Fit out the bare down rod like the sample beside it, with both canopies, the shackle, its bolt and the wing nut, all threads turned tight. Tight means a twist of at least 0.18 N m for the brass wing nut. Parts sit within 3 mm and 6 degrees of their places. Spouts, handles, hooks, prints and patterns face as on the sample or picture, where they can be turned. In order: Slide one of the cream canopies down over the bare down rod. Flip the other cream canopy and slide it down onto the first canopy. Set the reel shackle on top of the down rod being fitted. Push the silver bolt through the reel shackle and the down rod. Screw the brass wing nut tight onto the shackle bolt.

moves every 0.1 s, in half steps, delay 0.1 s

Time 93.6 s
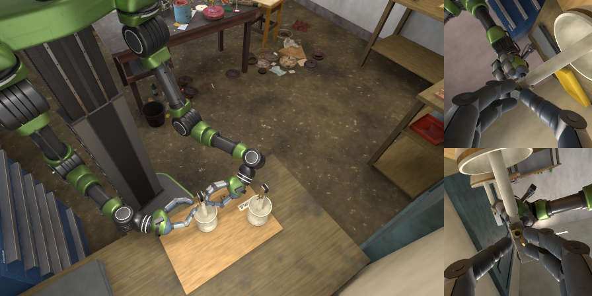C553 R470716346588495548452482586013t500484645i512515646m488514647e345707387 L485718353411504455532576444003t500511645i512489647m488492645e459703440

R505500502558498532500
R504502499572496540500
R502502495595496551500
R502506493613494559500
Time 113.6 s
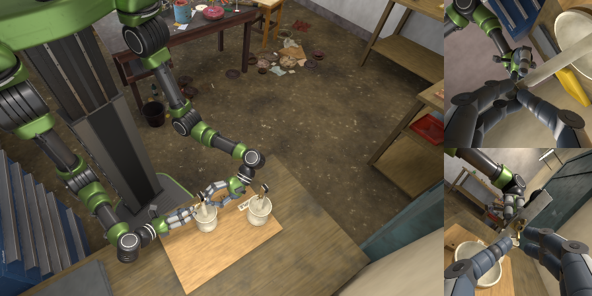C553 R469719343590491543518419444013t500485645i512515647m488514647e363709373 L485717353411504454532576444000t500507644i512487648m488499642e459703440

R496490501368502441500
R497490503368504441500
R495492504371506438500
R494492506372506436500
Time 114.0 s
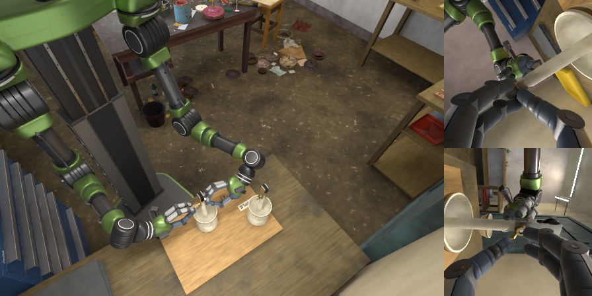C553 R469717343587496549479407530012t500485645i512515647m488514647e353708382 L485717353411504454532576444000t500507644i512487648m488499642e459703440

R494494506387506441500
R496496506407506449500
R497498503422506456500
R502500506436504464500
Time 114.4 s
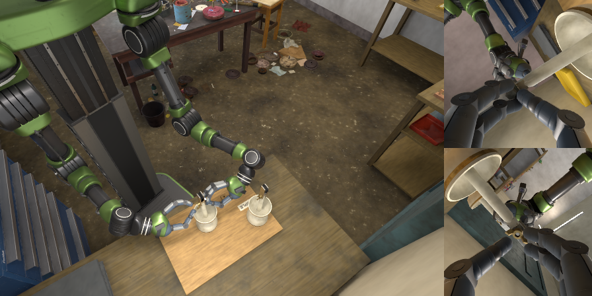C553 R469716345587498550456451575012t500485645i512515647m488514647e347707387 L485717353411504454532576444000t500507644i512487648m488499642e459703440

R515500512457504475500
R523500517484502491500
R521500516516500509500
R514498510542498523500
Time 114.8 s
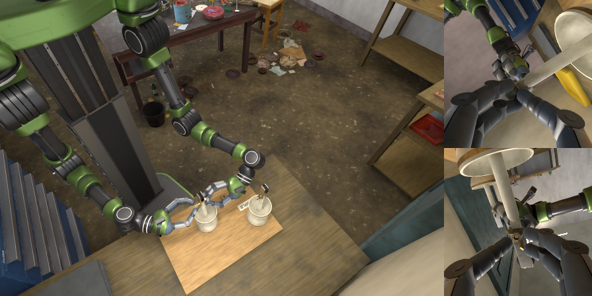C553 R472716347587497549452481586013t500484645i512515647m488514647e345707386 L485717353411504454532576444000t500507644i512487648m488499642e459703440

R507498502556498531500
R504502499567498538500
R501504497587498547500
R501504496608498559500
